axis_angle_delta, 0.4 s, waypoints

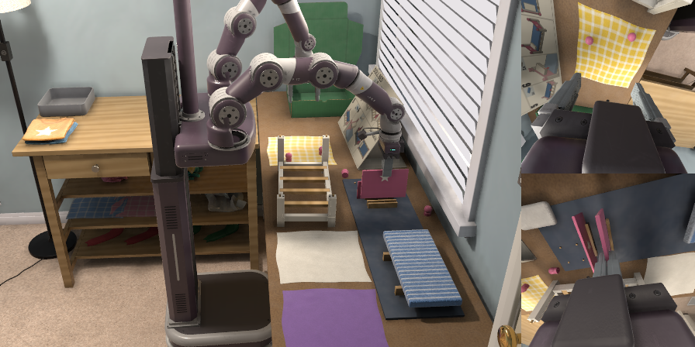R 576 -159 905, 0 0 -100, -4 -100 0, 5. L 362 286 993, 0 -1 -100, -100 -1 0, 94. Base. Camera 50 -1794 1876, 6 86 -50, 100 -8 -2

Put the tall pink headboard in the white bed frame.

right position: -2.0 1.0 6.2; rotation: 0.37 -0.92 -0.09 0.1; gripper: 0.0
left position: 0.0 0.0 0.0; rotation: 1.00 -0.10 0.00 0.1
